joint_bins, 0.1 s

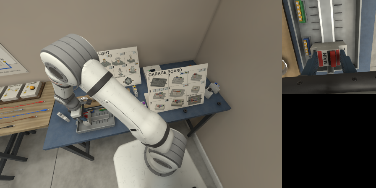R joints -44 41 105 -4 37 144, 436 351 72, -1 -7 -100, -99 11 0, 44. Torso joints 535. Base. Head -19 53. Camera -7 125 758, 57 -20 -80, -33 -94 0

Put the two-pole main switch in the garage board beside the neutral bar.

128 130 128 128 127 128 77 128 128 128 128 128 128
